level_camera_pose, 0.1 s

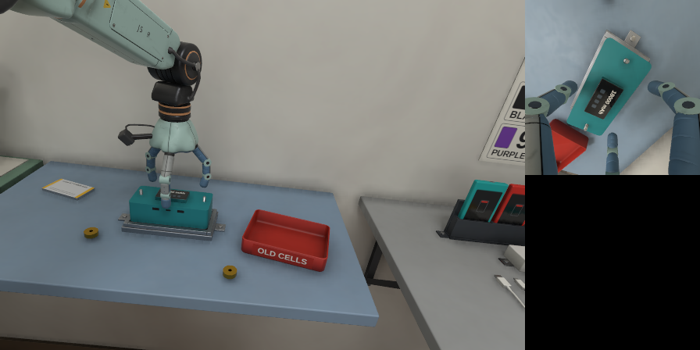R -147 340 604, 0 100 0, 1 0 100, 112, tips 0 -64 147, 55 32 146, -55 32 146. Camera 1275, 5 44 90, 99 -12 0
R463585401500600500501500600112t500500500i500500500m500500500

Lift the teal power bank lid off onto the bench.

R463589401500600500501500600088t500513500i489494500m511494500
